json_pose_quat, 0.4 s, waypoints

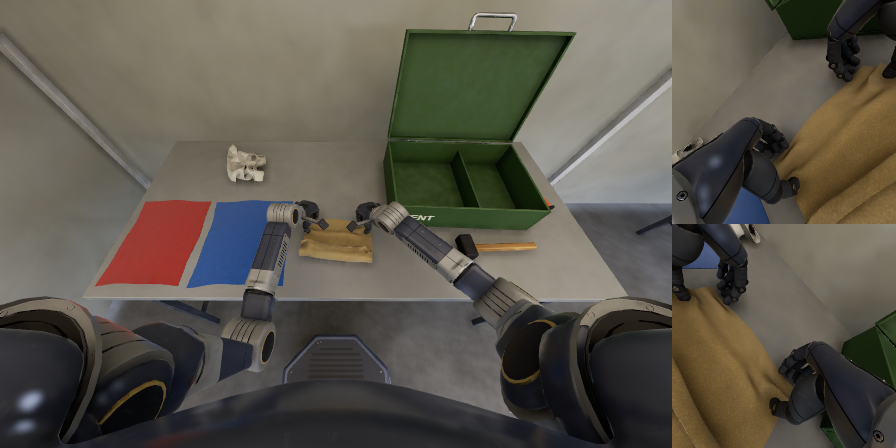R 542 -100 15, 2 1 -100, 96 29 2, 38, tips 15 21 124, 21 73 125, 4 75 125, -13 71 122, -27 73 109. L 549 90 15, 2 0 -100, -95 30 -2, 46, tips 15 -16 124, 21 -76 125, 4 -78 125, -13 -75 122, -28 -77 110. Base. Head 0 57. Camera 101 -1 705, 54 0 -84, 0 -100 0
{"right": {"position": [0.542, -0.100, 0.015], "rotation": [0.007, 0.596, 0.803, 0.009], "gripper": 0.038, "thumb": [0.015, 0.021, 0.124], "index": [0.021, 0.073, 0.125], "middle": [0.004, 0.075, 0.125], "ring": [-0.013, 0.071, 0.122], "little": [-0.027, 0.073, 0.109]}, "left": {"position": [0.549, 0.090, 0.015], "rotation": [0.006, -0.592, 0.806, -0.007], "gripper": 0.046, "thumb": [0.015, -0.016, 0.124], "index": [0.021, -0.076, 0.125], "middle": [0.004, -0.078, 0.125], "ring": [-0.013, -0.075, 0.122], "little": [-0.028, -0.077, 0.110]}, "base": [0.000, 0.000, 0.000], "head": [0.000, 0.996]}

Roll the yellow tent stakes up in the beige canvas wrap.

{"right": {"position": [0.540, -0.101, 0.011], "rotation": [0.009, 0.596, 0.803, 0.011], "gripper": 0.010, "thumb": [0.016, 0.038, 0.121], "index": [0.021, 0.062, 0.124], "middle": [0.004, 0.067, 0.124], "ring": [-0.013, 0.065, 0.122], "little": [-0.027, 0.067, 0.109]}, "left": {"position": [0.545, 0.091, 0.010], "rotation": [0.009, -0.592, 0.806, -0.009], "gripper": 0.000, "thumb": [0.018, -0.048, 0.116], "index": [0.020, -0.058, 0.122], "middle": [0.004, -0.066, 0.123], "ring": [-0.013, -0.068, 0.122], "little": [-0.028, -0.070, 0.110]}, "head": [0.003, 0.994]}
